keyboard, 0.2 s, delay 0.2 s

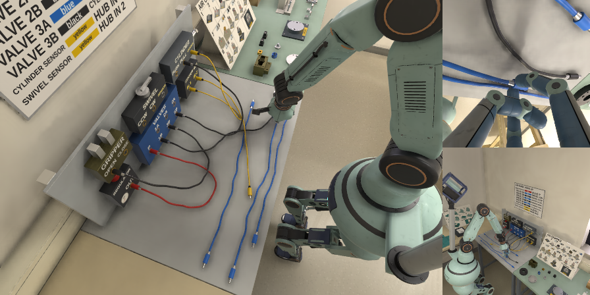R 224 753 582, 12 94 31, 34 -33 88, 18, tips 0 28 101, 11 1 143, -11 1 143. Base. Camera 787, 1 86 51, 100 -1 0

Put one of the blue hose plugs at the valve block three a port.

> a19 r26 s9 q8 x15
